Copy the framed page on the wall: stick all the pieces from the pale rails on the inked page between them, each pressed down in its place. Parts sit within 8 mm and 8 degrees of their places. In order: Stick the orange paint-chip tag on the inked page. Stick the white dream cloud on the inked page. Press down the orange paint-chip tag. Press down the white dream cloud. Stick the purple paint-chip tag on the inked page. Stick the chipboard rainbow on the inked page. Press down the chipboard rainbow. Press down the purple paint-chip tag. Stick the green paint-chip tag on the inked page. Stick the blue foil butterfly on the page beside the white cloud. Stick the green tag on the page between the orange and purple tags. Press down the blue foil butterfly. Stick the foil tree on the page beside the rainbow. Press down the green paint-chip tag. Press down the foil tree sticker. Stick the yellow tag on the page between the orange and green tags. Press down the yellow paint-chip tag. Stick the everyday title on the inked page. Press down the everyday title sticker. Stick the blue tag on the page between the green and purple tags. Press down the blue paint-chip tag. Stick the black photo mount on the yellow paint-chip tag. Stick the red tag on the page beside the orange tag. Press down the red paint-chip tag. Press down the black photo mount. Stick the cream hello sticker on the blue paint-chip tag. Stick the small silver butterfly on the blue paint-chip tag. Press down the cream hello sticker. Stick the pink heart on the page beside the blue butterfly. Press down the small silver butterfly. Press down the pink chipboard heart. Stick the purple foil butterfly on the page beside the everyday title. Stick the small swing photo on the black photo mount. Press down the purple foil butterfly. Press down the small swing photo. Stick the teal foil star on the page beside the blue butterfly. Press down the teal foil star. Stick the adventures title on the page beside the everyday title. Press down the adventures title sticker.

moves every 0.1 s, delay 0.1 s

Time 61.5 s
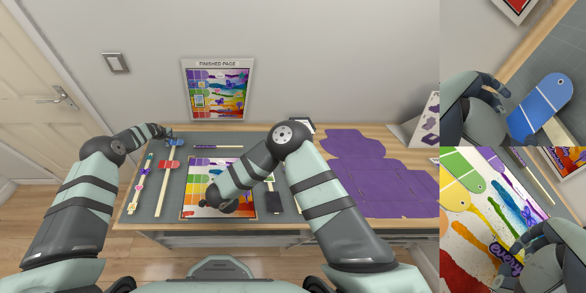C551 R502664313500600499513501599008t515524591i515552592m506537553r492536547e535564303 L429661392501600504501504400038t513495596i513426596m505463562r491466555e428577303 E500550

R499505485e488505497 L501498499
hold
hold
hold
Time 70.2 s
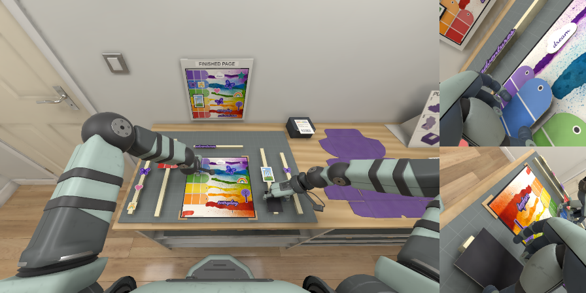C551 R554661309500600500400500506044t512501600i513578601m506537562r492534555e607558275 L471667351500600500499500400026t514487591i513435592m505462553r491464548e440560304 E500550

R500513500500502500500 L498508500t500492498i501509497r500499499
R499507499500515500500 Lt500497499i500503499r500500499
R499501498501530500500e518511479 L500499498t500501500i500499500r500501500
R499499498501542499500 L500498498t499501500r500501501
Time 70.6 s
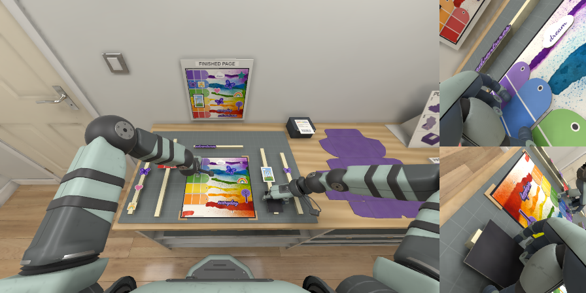C551 R554665309500600500402500522044t512501600i513578601m506537562r492534555e608562275 L471670351500600500498500400026t513487591i513435592m505462553r491464547e440562304 E500550

R500499499500547499500 Li500498500r500500501
R500499499500550500500 L499496498498500500500t500503501i500496500m500501503r500500503
R499499500500546500500e503511497 L498494495496500500500t500503500i499496500m500501506r500501505
R499498500501528500500 L498495487495500500500m500501506r500501505
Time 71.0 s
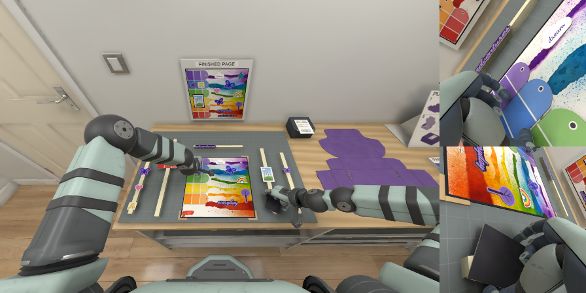C550 R554665309500600499440500580044t512501600i513579601m506537562r492534555e615567267 L471669350500600498498498400030t513490592i513432592m505463555r491465549e439561304 E500550

R499497499501507499500 L499498479496500500500m500500505r500501504
R500493499500492499500 L499502485498500500500m500500504r500500503
R500489499500485500500t500502498i500498498 L499507494r500500502
R500489499500482500500t500505494i500495494 L499507498
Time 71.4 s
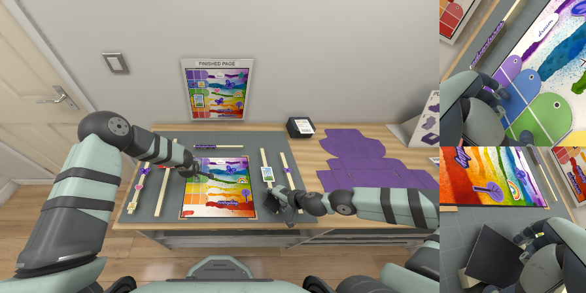C551 R554663310500600500446500584044t512501600i513578601m506537562r492534555e615568266 L471668344500600493498493400032t513491591i513430592m505463561r491466555e439559303 E500550

R500490500500482500500t500506500i500494500m500500499
R504493505500487500500t500500499i500500499m500499500 L499497498501500500500
R508498510500492500500t500500499i500499500 L498490498503500500500
R510500511500494500500t500505499i500494498m500500499r500500499 L493485501503499500500
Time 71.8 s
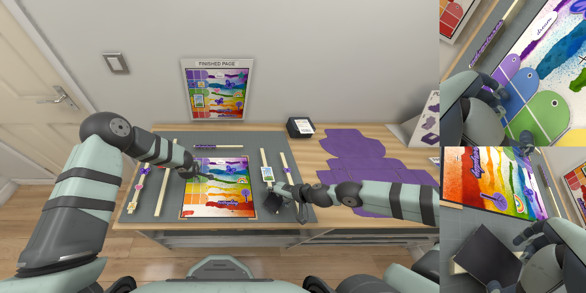C551 R555660311500600500429500570037t512505598i513574599m506536562r492534555e616565263 L471668344499600495498495400032t513491591i513430592m505463562r491466555e439559304 E500550

R510499511500495500500t500499499i500500499m499500500r500500501 L485485504i500501500
R505499506500497500500t501500500i500501500r500500501 L472487508501500499500
Rt501504500i501496500m500500499r500500499 L460489511501500499500
Rt500499500i500501500m500500501r500500499 L454493513501499500500
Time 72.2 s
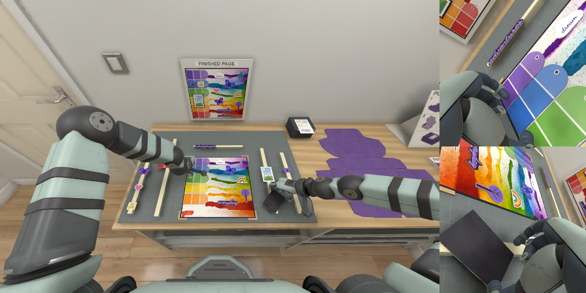C551 R558660315500600500425500566034t513507597i513571598m505536562r492534556e615564264 L459662348500600498499498400032t513491591i513430592m505463562r491466555e429553301 E500550

Rt500504500i500496499m500500499r500500499 L454497514501499500500
R500499499t500508499i500493498m500500497r500500498 L455499514
Rt501511499i501490498m500500497 L457500513501500500500e473507493
Rt500495498i500506499m500500502r500500501 L464500510502499500500
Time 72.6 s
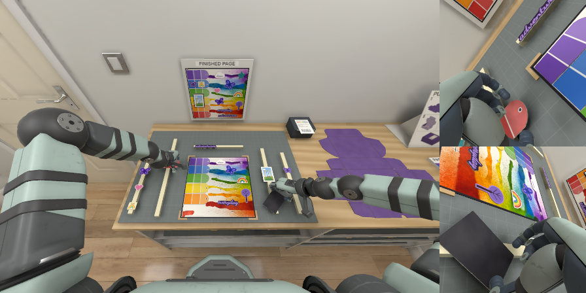C551 R559660315500600500425500566025t513513596i513565596m505536560r492534554e616564264 L443661353500600498500498400032t513491591i513431592m505463562r491466555e421553298 E500550

L474500506
L487499503
hold
hold
